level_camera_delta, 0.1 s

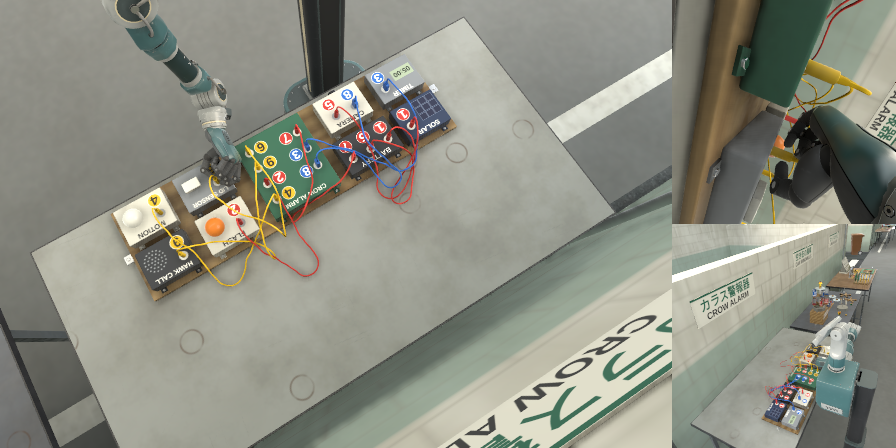R -313 1134 387, -45 36 -81, 87 1 -48, 10, tips 16 29 106, 18 64 107, 7 43 70, -10 41 60, -22 40 54. Base. Camera 1187, 0 97 24, 100 0 0

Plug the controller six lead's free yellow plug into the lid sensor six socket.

R506496510500500500498t501502500i500499500m499500503r500499505l501499504 B500500500
